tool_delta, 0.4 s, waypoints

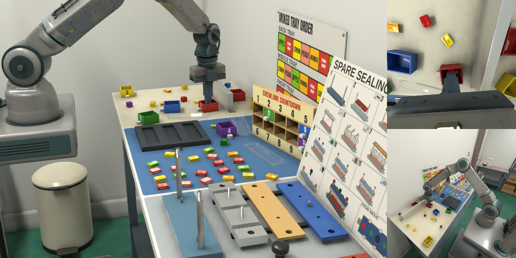R 35 524 1639, 0 100 1, 93 -1 37, 0. Base. Camera 558, -1 36 93, 100 3 0

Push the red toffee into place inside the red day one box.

R499500494500500506500 B500500500
